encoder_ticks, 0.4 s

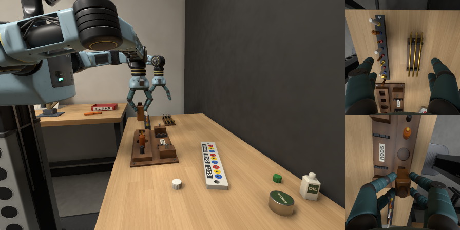R joints 102 20 -99 102 -80 84 72, 410 -10 160, -1 -1 -100, -99 -16 1, 23, tips 19 -19 130, 19 20 131, -19 20 131, -19 -21 131. L joints 109 53 -113 88 -79 82 32, 522 304 152, 0 0 -100, 100 1 0, 112, tips 19 66 131, 19 -66 131, -19 -66 131, -19 66 131. Torso joints 673. Base. Camera 429 -747 309, 16 96 -25, 99 -17 -1
3210,2274,923,3211,1143,3001,2863,23,19,-19,130,19,20,131,-19,20,131,-19,-21,131,3283,2655,760,3054,1150,2984,2418,112,19,66,131,19,-66,131,-19,-66,131,-19,66,131,673,0,0,2048

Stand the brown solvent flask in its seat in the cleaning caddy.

3137,2102,878,3063,1090,2935,2989,8,19,-7,126,19,1,123,-19,2,123,-19,-2,123,3283,2654,761,3055,1151,2984,2419,112,19,66,131,19,-66,131,-19,-66,131,-19,66,131,673,0,0,2048
